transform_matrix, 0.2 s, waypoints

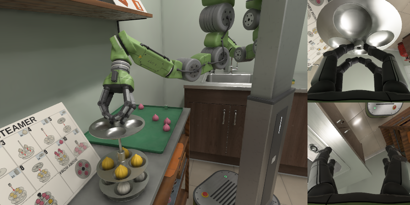R 409 -341 212, 0 0 -100, 0 100 0, 126, tips 18 -74 147, 18 74 147, -18 74 147, -18 -74 147. L 33 761 264, -40 44 -80, -74 -67 0, 17, tips 19 16 145, 18 -17 146, -18 -5 142, -18 5 142. Base. Camera -441 983 490, 74 -58 -33, -63 -78 -5
right matrix: -1.000 0.000 -0.001 0.409 0.000 1.000 -0.001 -0.341 0.001 -0.001 -1.000 0.212; gripper: 0.126; thumb: 0.018 -0.074 0.147; index: 0.018 0.074 0.147; middle: -0.018 0.074 0.147; ring: -0.018 -0.074 0.147
left matrix: 0.540 -0.741 -0.400 0.033 -0.595 -0.672 0.441 0.761 -0.596 0.000 -0.803 0.264; gripper: 0.017; thumb: 0.019 0.016 0.145; index: 0.018 -0.017 0.146; middle: -0.018 -0.005 0.142; ring: -0.018 0.005 0.142
base: 0.000 0.000 0.000

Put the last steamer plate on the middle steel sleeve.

right matrix: -1.000 0.000 -0.001 0.409 0.000 1.000 0.000 -0.342 0.001 0.000 -1.000 0.212
left matrix: 0.536 -0.741 -0.404 0.034 -0.592 -0.671 0.446 0.761 -0.602 0.000 -0.799 0.260; gripper: 0.003; thumb: 0.019 -0.005 0.136; index: 0.018 0.013 0.131; middle: -0.018 0.013 0.132; ring: -0.018 -0.013 0.132
